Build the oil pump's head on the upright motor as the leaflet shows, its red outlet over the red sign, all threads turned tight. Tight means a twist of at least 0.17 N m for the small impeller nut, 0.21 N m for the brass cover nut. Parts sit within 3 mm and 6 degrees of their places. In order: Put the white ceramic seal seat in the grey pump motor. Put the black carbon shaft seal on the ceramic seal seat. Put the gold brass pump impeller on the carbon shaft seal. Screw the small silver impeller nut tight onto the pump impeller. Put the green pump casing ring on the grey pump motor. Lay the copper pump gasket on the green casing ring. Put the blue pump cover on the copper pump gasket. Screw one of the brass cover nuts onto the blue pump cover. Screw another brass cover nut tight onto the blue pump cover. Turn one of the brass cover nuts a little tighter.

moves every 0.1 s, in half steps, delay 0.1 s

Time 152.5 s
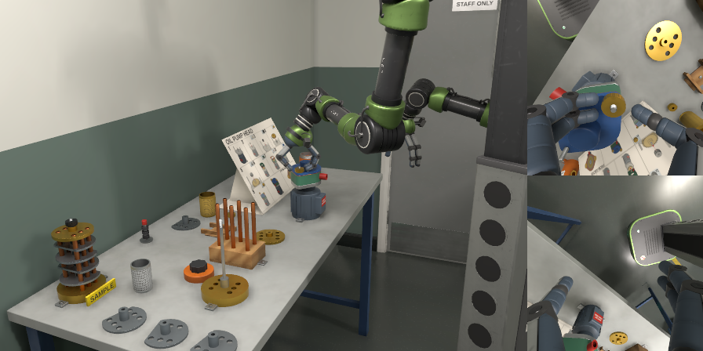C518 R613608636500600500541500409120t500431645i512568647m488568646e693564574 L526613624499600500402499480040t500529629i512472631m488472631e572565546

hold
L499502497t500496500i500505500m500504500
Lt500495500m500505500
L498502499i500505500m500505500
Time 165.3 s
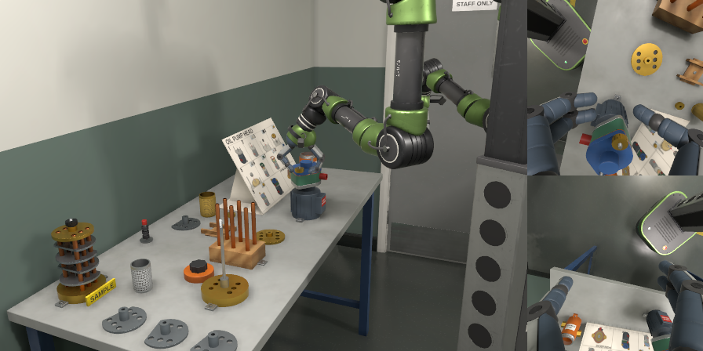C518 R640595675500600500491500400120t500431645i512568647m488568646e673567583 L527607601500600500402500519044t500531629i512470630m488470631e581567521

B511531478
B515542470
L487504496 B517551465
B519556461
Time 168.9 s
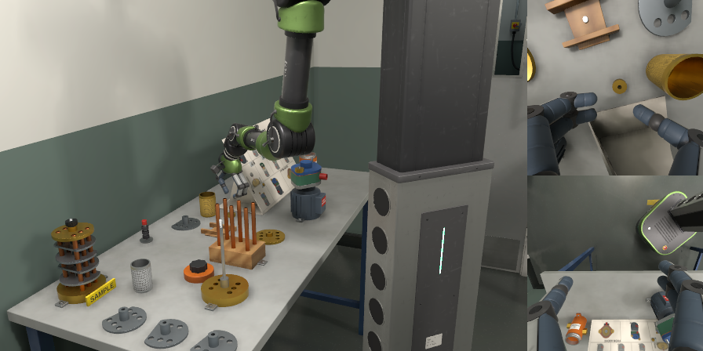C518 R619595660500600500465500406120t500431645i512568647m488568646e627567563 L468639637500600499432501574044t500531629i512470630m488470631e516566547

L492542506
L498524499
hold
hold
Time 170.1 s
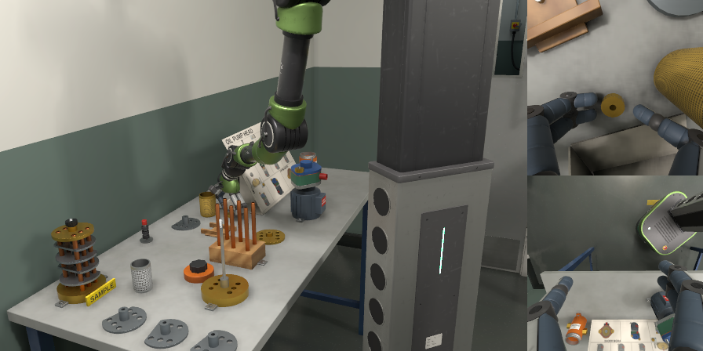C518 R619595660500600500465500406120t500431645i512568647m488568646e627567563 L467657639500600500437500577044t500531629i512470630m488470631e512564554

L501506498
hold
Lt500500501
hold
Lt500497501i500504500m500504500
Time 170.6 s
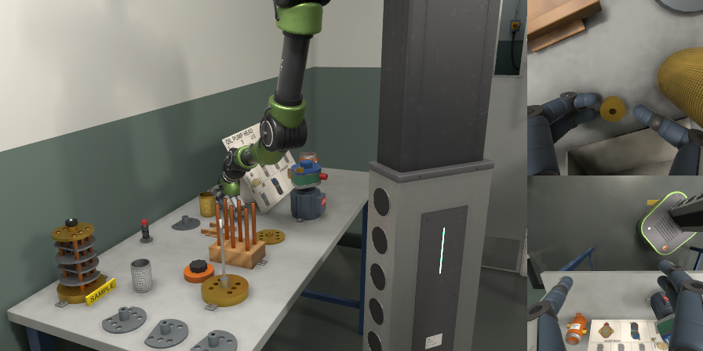C518 R619595660500600500465500406120t500431645i512568647m488568646e627567563 L467658639500600500436500577044t500531629i512470630m488470631e511564555

Lt500496501i500505500m500505500
Lt500495500i500505500m500505500
Lt500495500i500505500m500505500
Lt500495500i500505500m500505500
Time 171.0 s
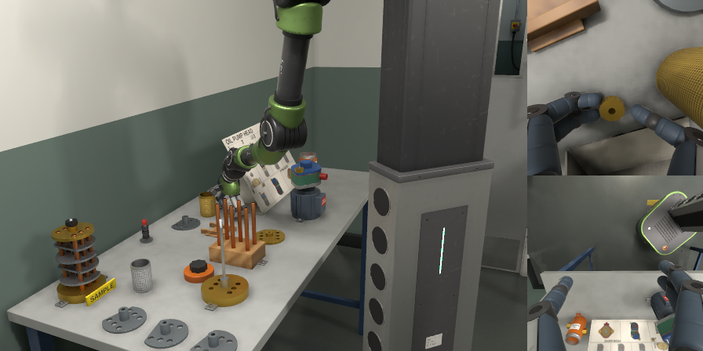C518 R619595660500600500465500406120t500431645i512568647m488568646e627567563 L467658639500600500436500577035t500527629i512475630m488475631e511564555

Lt500495500i500505500m500505500
Lt500496500i500505500m500505500
Lt500496500i500505500m500505500
Lt500496501i500505500m500505500
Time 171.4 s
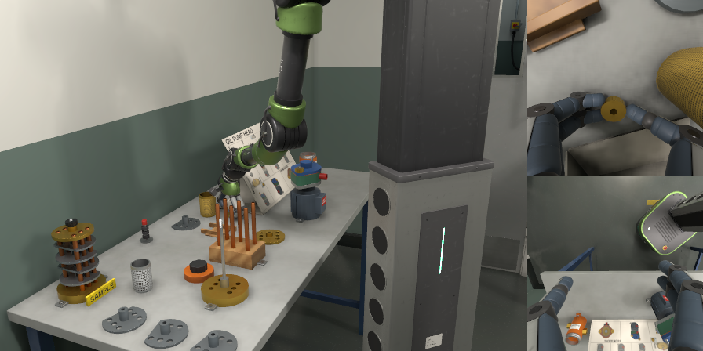C518 R619595660500600500465500406120t500431645i512568647m488568646e627567563 L467658639500600500436500577024t500522629i512480630m488480631e511564555

Lt500499500i500500499m500501500
Lt500498499i500501499m500501499
Lt500496497i500503498m500503498
L501498498t500495497i500504498
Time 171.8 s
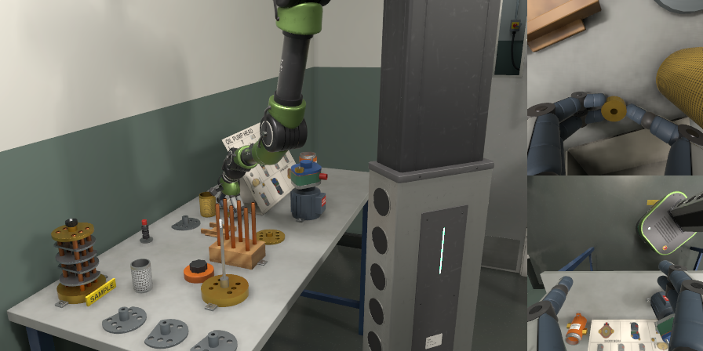C518 R619595660500600500465500406120t500431645i512568647m488568646e627567563 L467658639500600500436500577023t500521629i512481630m488481631e511564555

L503484497t500495498i500505498m500504498
L504464495500498500500
L507434492500494500500
L513412485500488500500
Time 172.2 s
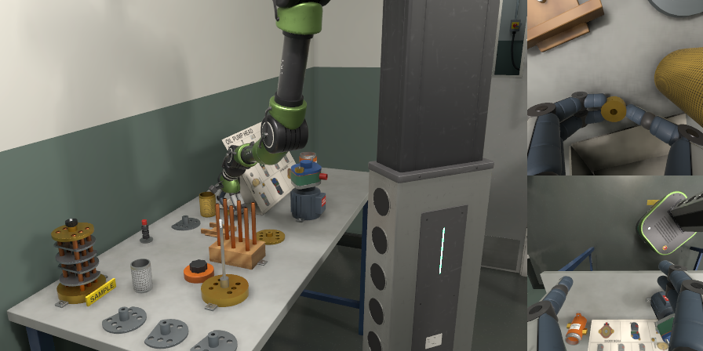C518 R619595660500600500465500406120t500431645i512568647m488568646e627567563 L467654638500600500436500577022t500520628i512481630m488482630e512564553

L523392480500480500500
L533382475500474500500
L548378476500468500500
L563382481498466499500
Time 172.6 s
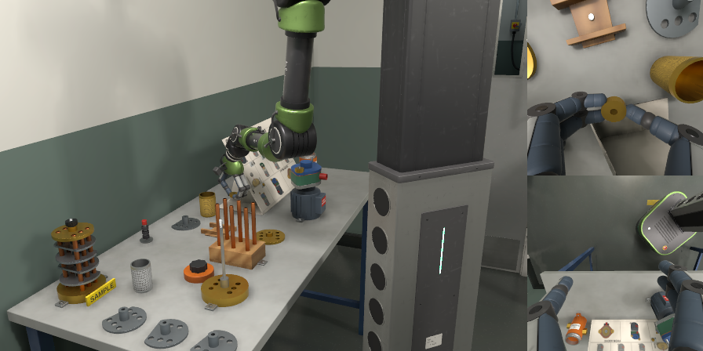C518 R619595660500600500465500406120t500431645i512568647m488568646e627567563 L471636635500600500427500568022t500520628i512481630m488482630e517566545

L578388488499464497500
L587398497499464497500
L601412508499466497500
L611426520499468497500
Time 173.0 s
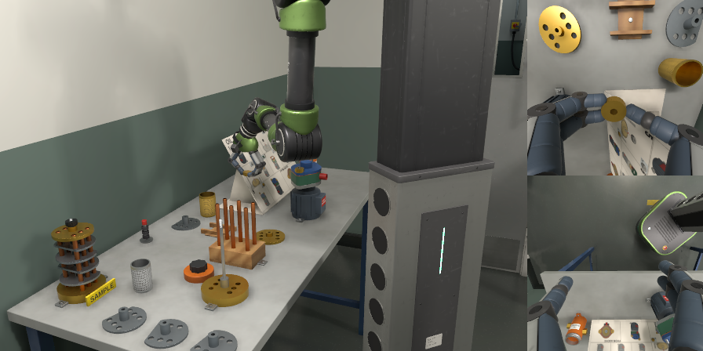C518 R619595660500600500465500406120t500431645i512568647m488568646e627567563 L485616633501600500414500551022t500520628i512481630m488482630e520567540

L618440531499470497500
L620448538498472499500
L623454543498474499500
L624460545499474497500
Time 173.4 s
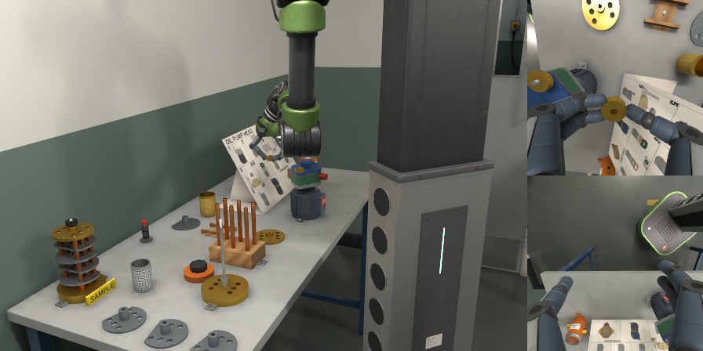C518 R619595660500600500465500406120t500431645i512568647m488568646e627567563 L505606639501600500406501535022t500520628i512481630m488482630e522566546

L623470547499474497500
L620482550499474497500
L607496552499476497500
L589506548501480498500
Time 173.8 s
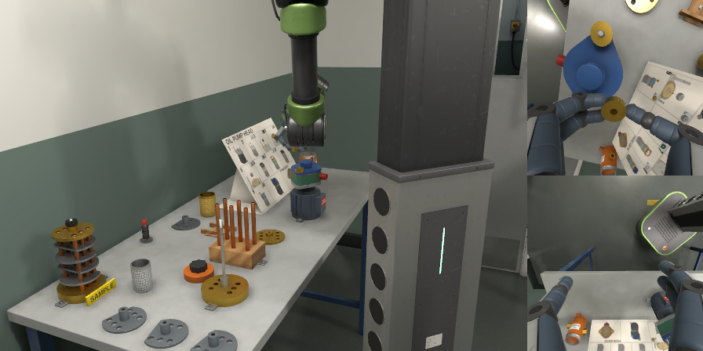C518 R619595660500600500465500406120t500431645i512568647m488568646e627567563 L527601647502600500402502519022t500520628i512481630m488482630e527563559

L566510536501484498500
L547508524501490498500
L525502513501494498500
L509500503
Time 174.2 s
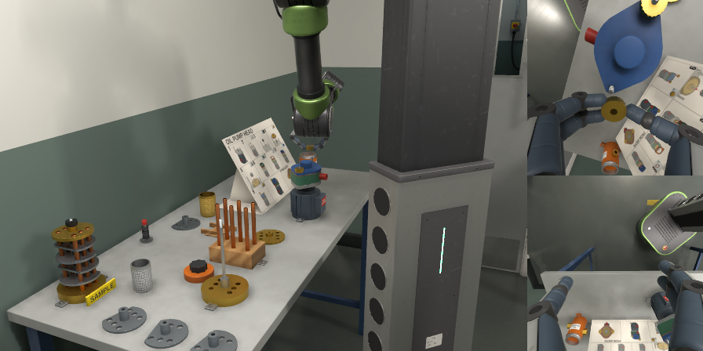C518 R619595660500600500465500406120t500431645i512568647m488568646e627567563 L539603654502600500401502510022t500520628i512481630m488482630e532559569

hold
hold
hold
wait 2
L497498497
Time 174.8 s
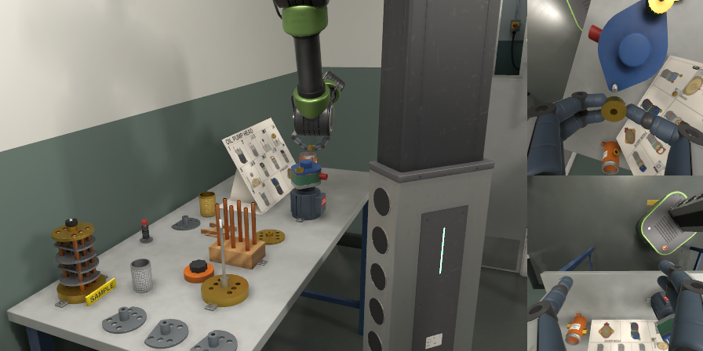C518 R619595660500600500465500406120t500431645i512568647m488568646e627567563 L540603655503600500400503509022t500520628i512481630m488482630e533559570

hold
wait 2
L499510489501500503500
L502522480
L502538480501500503500
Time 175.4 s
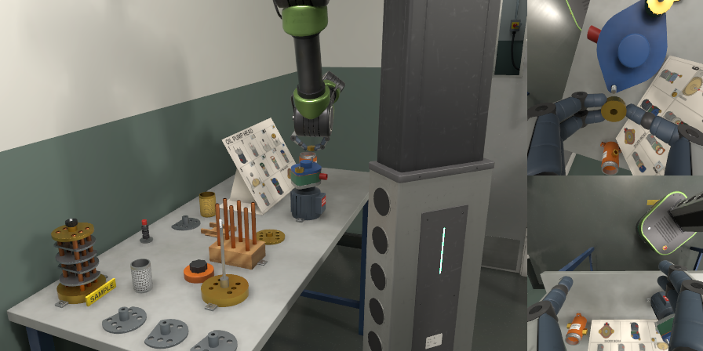C518 R619595660500600500465500406120t500431645i512568647m488568646e627567563 L539604654502600500400502509022t500520628i512481630m488482630e533559570

L501544485
L499542491
L499530496500502500500
L499516497502516501500
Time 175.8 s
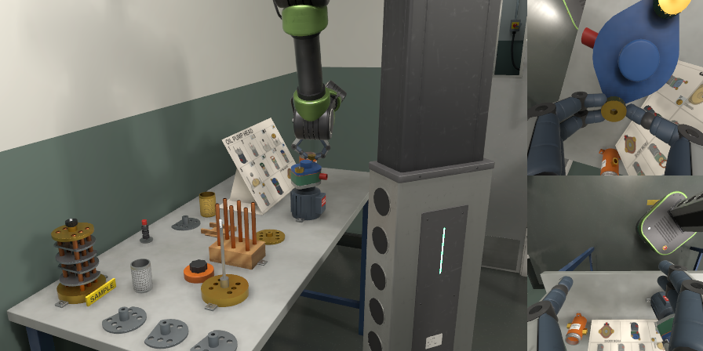C518 R619595660500600500465500406120t500431645i512568647m488568646e627567563 L539612652501600500400501509022t500520628i512481630m488482630e533560567

L499506497502532501500
L499502496502550501500
L499502496500562500500
L499502496500570500500
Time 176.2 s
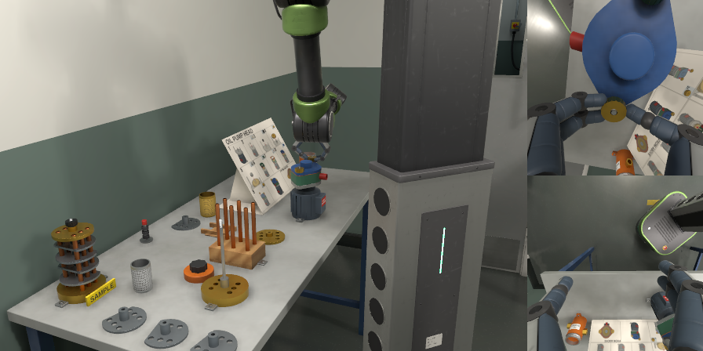C518 R619595660500600500465500406120t500431645i512568647m488568646e627567563 L540613652501600501405501530021t500520628i512481630m488482630e532561564

L497500497502572501500
L497500497502572501500
L497500495502568501500
L497500495502548501500
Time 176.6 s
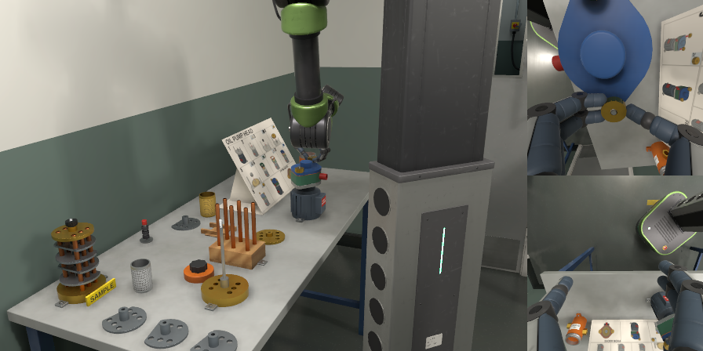C518 R619595660500600500465500406120t500431645i512568647m488568646e627567563 L540613652501600500426500567021t500520628i512481630m488482630e530564557

hold
hold
L497500495500502500500
hold
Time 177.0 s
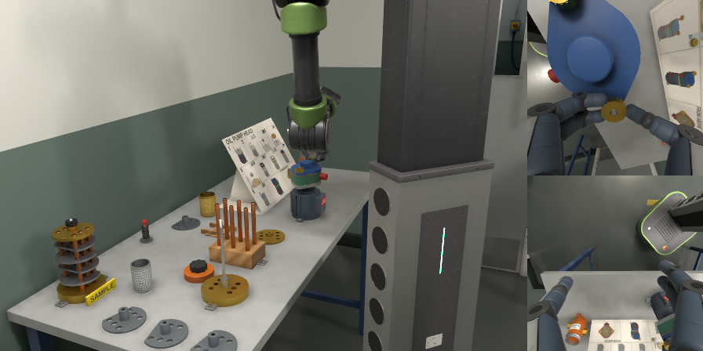C518 R619595660500600500465500406120t500431645i512568647m488568646e627567563 L540613652501600501437500578021t500520628i512482630m488482630e528565554

Lt500497499i500503499m500503499
L501496492t500499500i500501500m500501500
L504492489497500501500t500501500i500499500m500499500
L507488485t500502500i500498500m500498500
L509486484t500502499i500496500m500496500
L511486485t500502499i500495500m500495500
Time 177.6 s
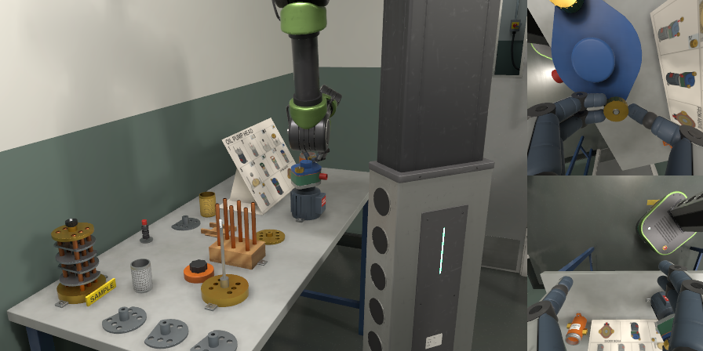C518 R619595660500600500465500406120t500431645i512568647m488568646e627567563 L540612651500600500437500578026t500524630i512481630m488481630e529565554

L511484485t500509502i500488502m500487502
L514486484t500518513i500481513m500480513
L511492485t500526516i500476516m500476516
L511496487t500523513
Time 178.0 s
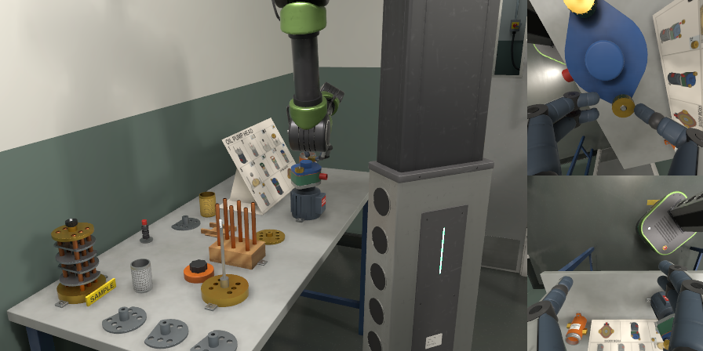C518 R619595660500600500465500406120t500431645i512568647m488568646e627567563 L542610649500600500437500578050t500536635i512469635m488469635e529565553

L512498489t500507505m500491505
L530498493500496500500t500497500
L551500493500492500500t500494498
L555498480500490500500t500496499
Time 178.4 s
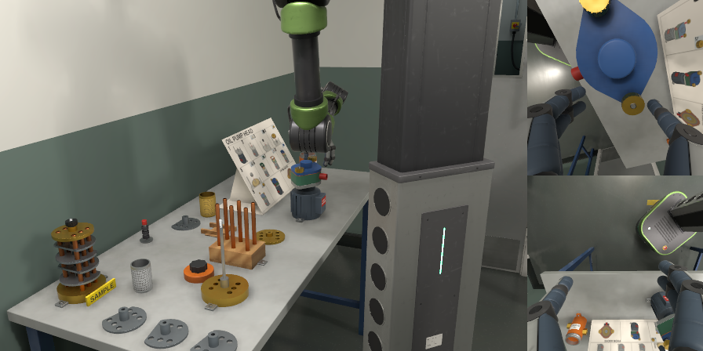C518 R619595660500600500465500406120t500431645i512568647m488568646e627567563 L545609647500600500437500578086t500554647i512451646m488451647e529565552

L544498462500488500500
L515498448500488500500
L485500444500486500500t500493500
L454500460497484501500t500494500
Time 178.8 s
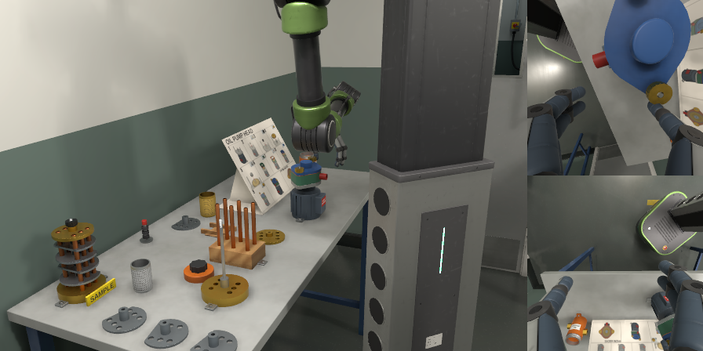C518 R620595661500600500465500406120t500431645i512568647m488568646e627567563 L554609644500600501433500574086t500554645i512451647m488451647e531565551

L434502484497482501500
L446502524500482500500t500505500
L468502553500484500500t500510500
L506500565500486500500t500512500
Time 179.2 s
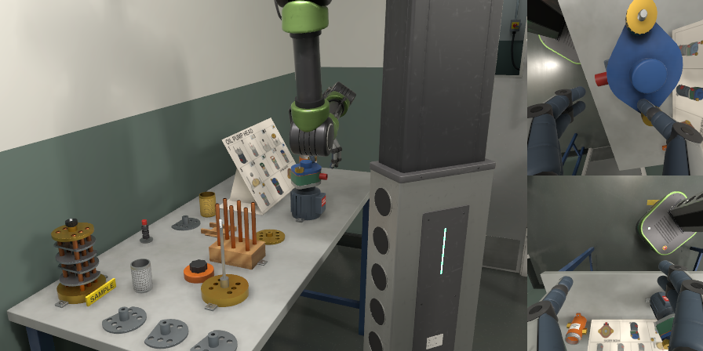C518 R619594659500600501465500406120t500431645i512568647m488568646e627567563 L546609639500600500427500568072t500540645i512451647m488451647e529566548

L540498557500488500500t500511500
L559498526500490500500t500505500
L560498490500490500500t500501500
L537496457502488501500t500498500
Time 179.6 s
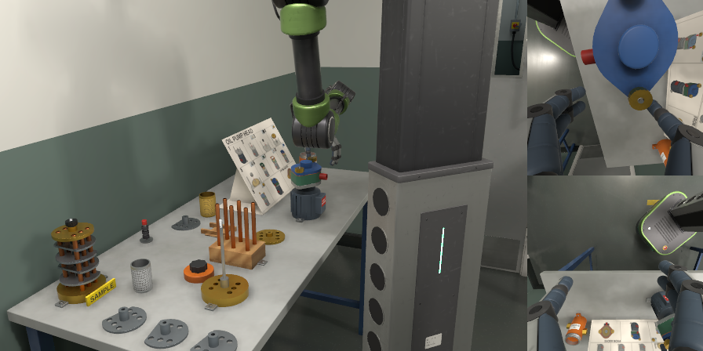C518 R619595661500600500465500406120t500431645i512568647m488568646e627567563 L549610649500600500421500562085t500553645i512451647m488451647e533563558

L507496446502488501500t500496500
L472500451500486500500t500495500
L446502465498484499500t500498500
L441500501498484499500t500504500
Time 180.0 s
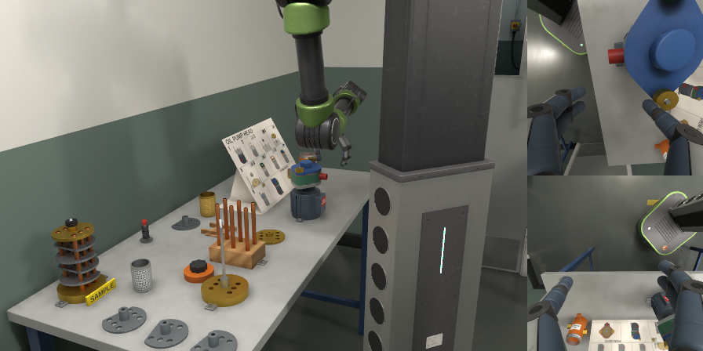C518 R620595660499600500465500406120t500431645i512568647m488568646e628567563 L555609643499600500418499557077t500545646i512451647m488451647e533564554

L449502534498486499500t500508500
L479502558500486500500t500512500
L510500566500488500500t500513499
L542498552501490498500t500508499
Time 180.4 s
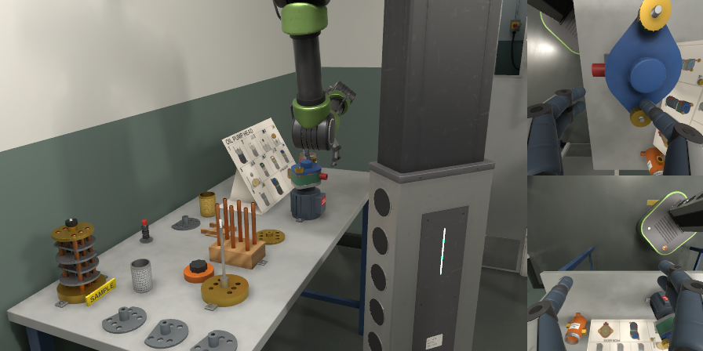C518 R619594659500600500465500406120t500431645i512568647m488568646e627567563 L546610644500600499413500549080t500548646i512451647m488451647e532564556

L556498521500490500500t500502500
L552496483502488501500t500498500
L533496458502488501500t500495501
L500498448500488500500
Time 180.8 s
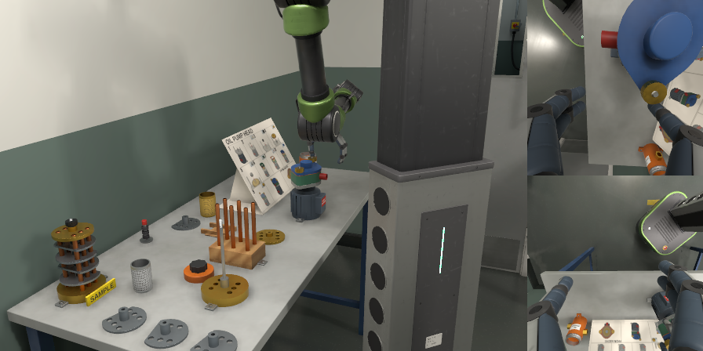C518 R620595661500600500465500406120t500431645i512568647m488568646e627567563 L554610651500600500410500543088t500556645i512451647m488451647e536561563

L467500447498486499500t500494501
L444502471500484500500
L439502505500484500500t500505499
L453502539500486500500t500509499
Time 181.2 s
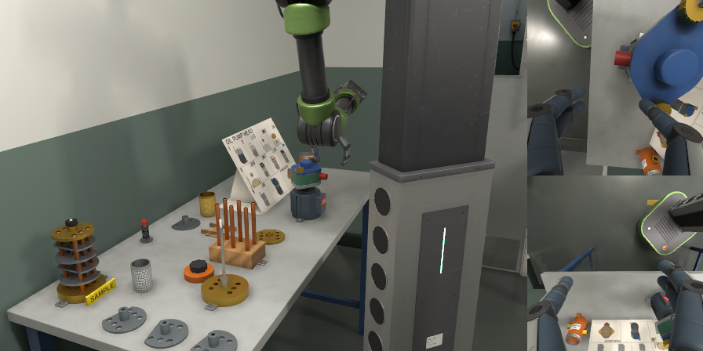C518 R620595660500600500465500406120t500431645i512568647m488568646e628567563 L553609643500600500407500537073t500541646i512451647m488451647e534563558

L479500565500486500500t500514499
L514498568501488498500t500514499
L543498554501490498500t500506500
L554498514500490500500t500502500
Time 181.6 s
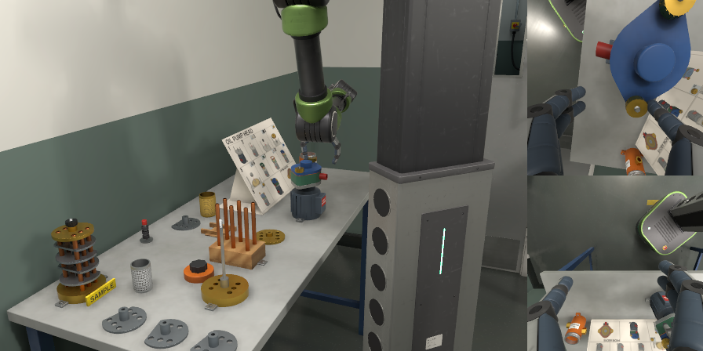C518 R618594660500600500465500406120t500431645i512568647m488568646e627567563 L548609650500600500404500528086t500554645i512451647m488451647e535560565

L549496478502490501500t500500501
L526496452502488501500t500496501
L496498442500488500500t500493501
L462502448497484501500t500494500
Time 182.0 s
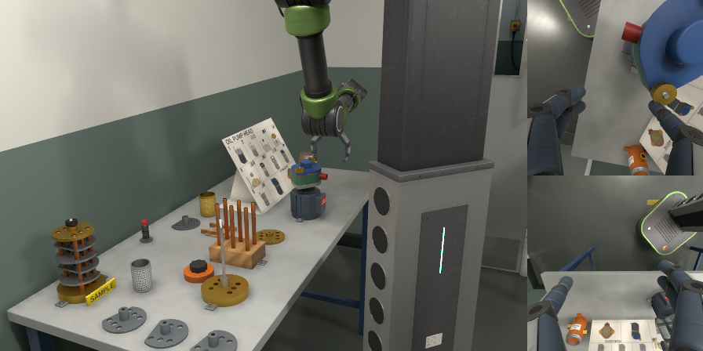C518 R620595661499600500465500406120t500431645i512568647m488568646e628567563 L557609652500600501403500523087t500555645i512451647m488451647e539559568

L441500474498484499500
L441502514498484499500t500506499
L450502543500486500500t500511500
L467500548t500515500
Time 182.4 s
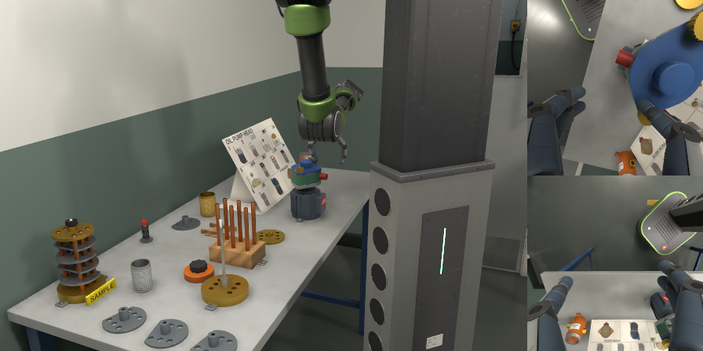C518 R619594659500600501465500406120t500431645i512568647m488568646e628567563 L551609645500600499401500515071t500539645i512451647m488451647e536561564

L485498539503498499500t500512499
Lt500505499
Lt500499500
Lt500496501
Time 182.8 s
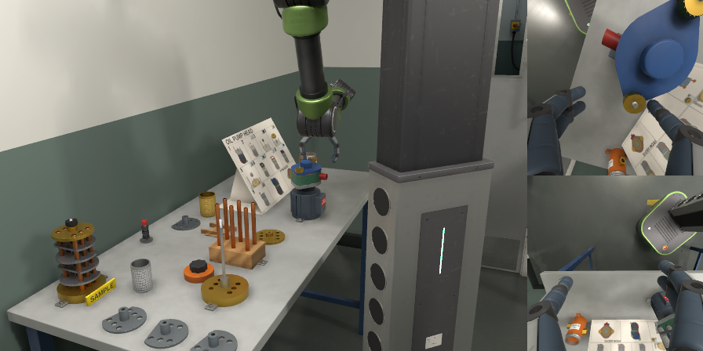C518 R619595661500600500465500406120t500431645i512568647m488568646e627567563 L547610652500600499401500510087t500555645i512451647m488451647e535559569

Lt500495501
hold
L497500497
hold
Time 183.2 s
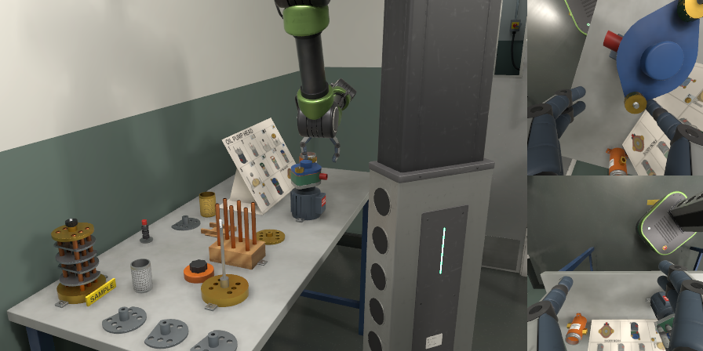C518 R619595660500600500465500406120t500431645i512568647m488568646e627567563 L547609651500600500401500511083t500551646i512451647m488451647e536559568

L499498497
hold
hold
hold
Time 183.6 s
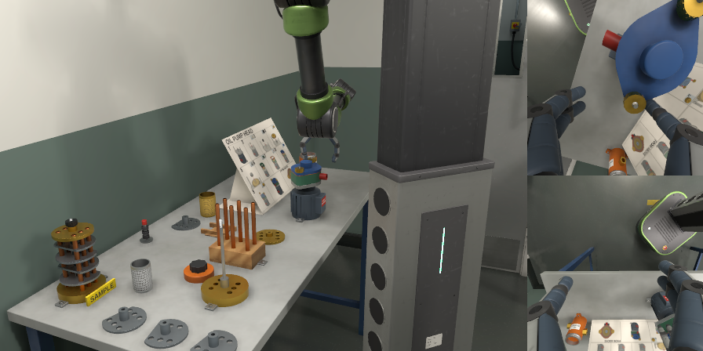C518 R619595660500600500465500406120t500431645i512568647m488568646e627567563 L547609651500600500401500511082t500550646i512451647m488451647e535559568

hold
L512500515
L527500528
L543498523
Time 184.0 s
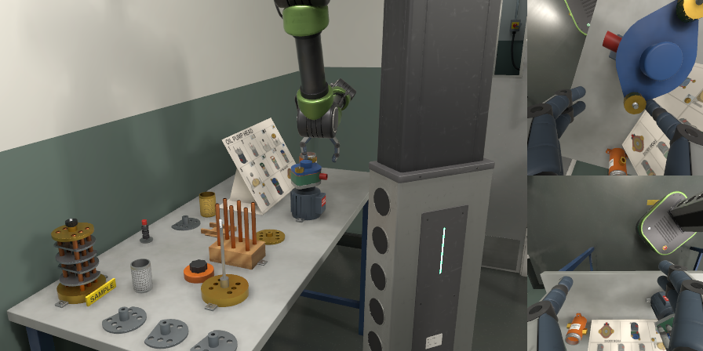C518 R619595660500600500465500406120t500431645i512568647m488568646e627567563 L547609652500600500401500511082t500550646i512451647m488451647e536559569

L552498502
L547498473t500496500
L531500449t500494500
L500500435t500493500
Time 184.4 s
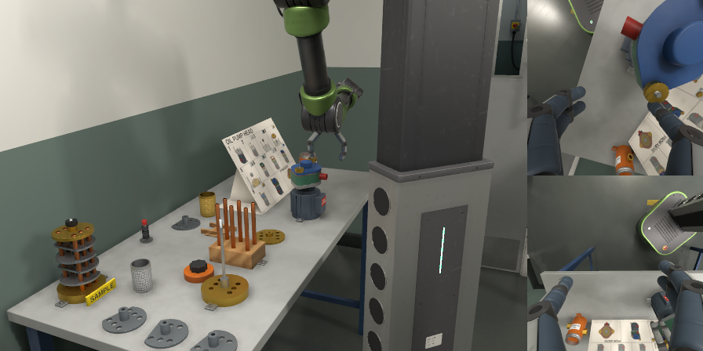C518 R619595661500600500465500406120t500431645i512568647m488568646e627567563 L555609655500600500401500512086t500554645i512451647m488451647e539557572

L471502434
L449500464t500503500
L440500497t500506500
L452500531t500508500
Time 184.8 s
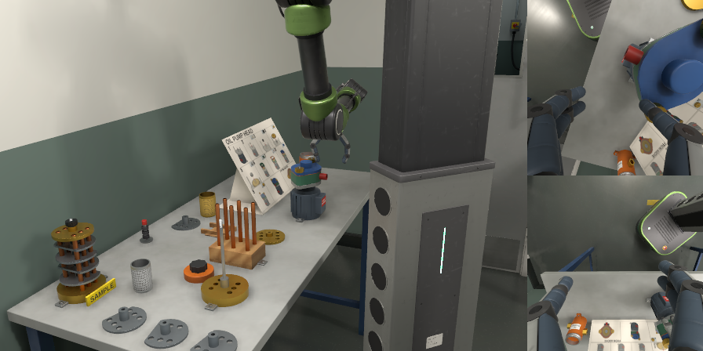C518 R620594659499600500465500406120t500431645i512568647m488568646e628567563 L554609646500600500401500512074t500542645i512451647m488451647e537560564

L472500552t500509500
L507500557t500507500
L532498544
L550498514t500499500
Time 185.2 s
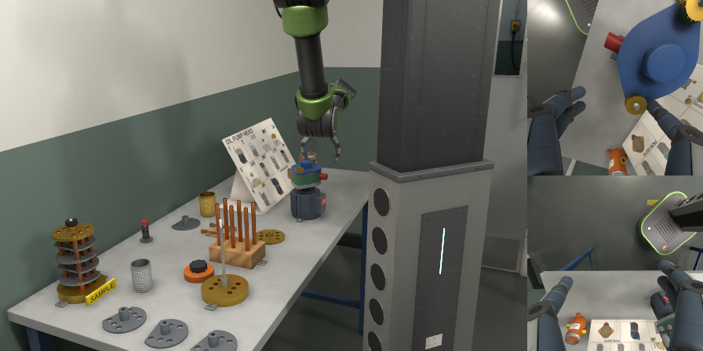C518 R619595660500600500465500406120t500431645i512568647m488568646e627567563 L548609652500600500401500510084t500552645i512451647m488451647e536558569

L553496486
L544498475t500497500
L534498473t500495500
L518500478t500496500
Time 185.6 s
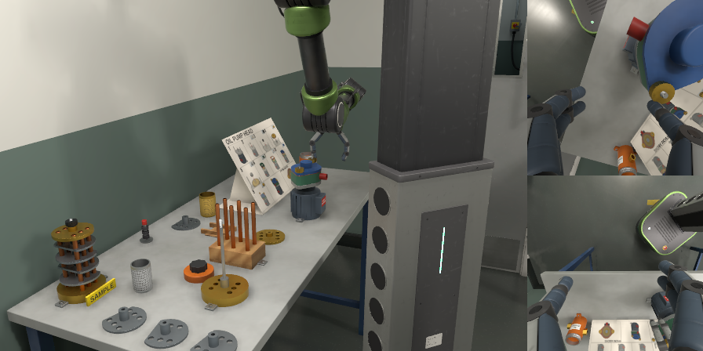C518 R620595660500600500465500406120t500431645i512568647m488568646e628567563 L557609654500600500401500512085t500553645i512451647m488451647e540557572

hold
Lt500499500
hold
Lt500501500
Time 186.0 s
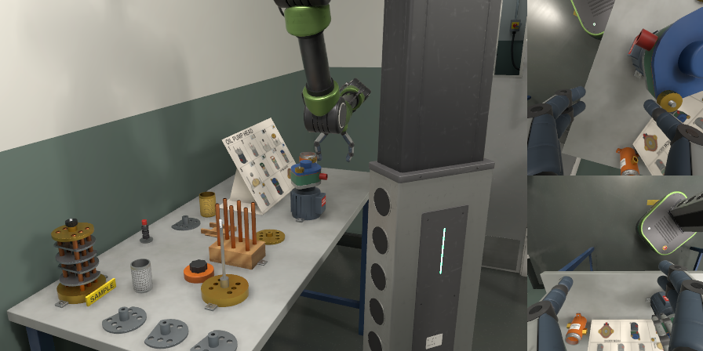C518 R619595660500600500465500406120t500431645i512568647m488568646e627567563 L559609652500600500401500511081t500549645i512451647m488451647e541557571

hold
hold
hold
L501498498
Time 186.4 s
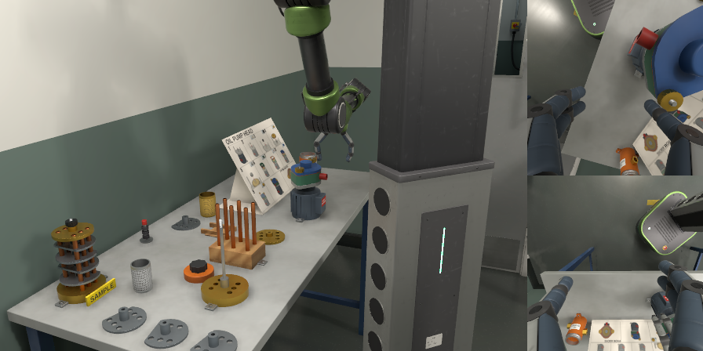C518 R619595660500600500465500406120t500431645i512568647m488568646e627567563 L559609652500600500401500511082t500550645i512451647m488451647e541557571

hold
L500498500
hold
hold
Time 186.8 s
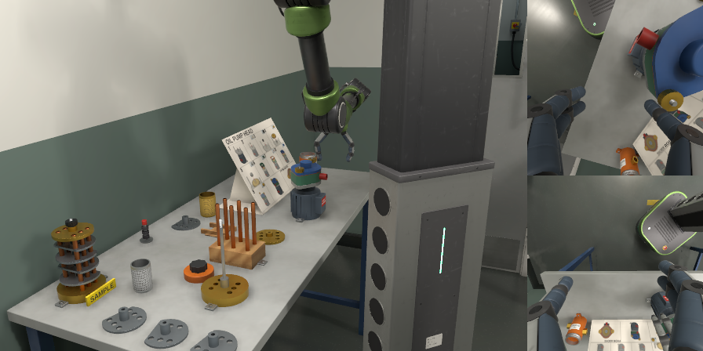C518 R619595660500600500465500406120t500431645i512568647m488568646e627567563 L559609652500600500401500511082t500550645i512451647m488451647e541556572

hold
L505492497500496500500t500494500i500505500m500504500
L509484499500492500500
L500476500500488500500t500494498i500505498m500504499
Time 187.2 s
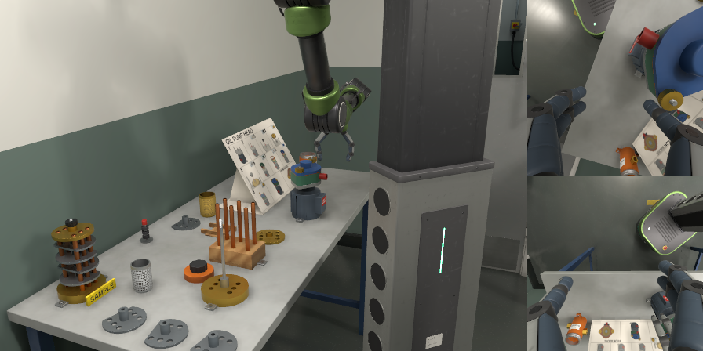C518 R619595660500600500465500406120t500431645i512568647m488568646e627567563 L560609652500600500400500509078t500548645i512453647m488452647e541556572

L482474498500488500500t500495495i500505496m500504498
L444480496500488500500t500495493i500505493m500505496
L411490494500488500500t500496493i500505493m500506493
L394502495500486500500t500496493i500504493m500505493
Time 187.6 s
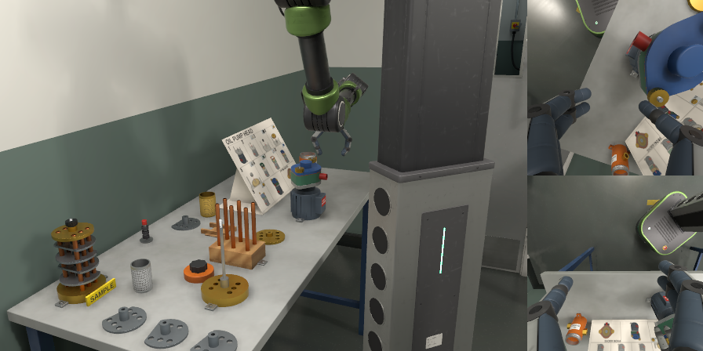C518 R619595660500600500465500406120t500431645i512568647m488568646e627567563 L555605652500600500400500502063t500540640i512461641m488459644e540556573

L399512494500488500500t500495493i500504493m500504493
L432522495500492500500t500495493i500504493m500504493
L468530496t500495495i500505495m500504493
L491532497t500495497i500505497m500505494
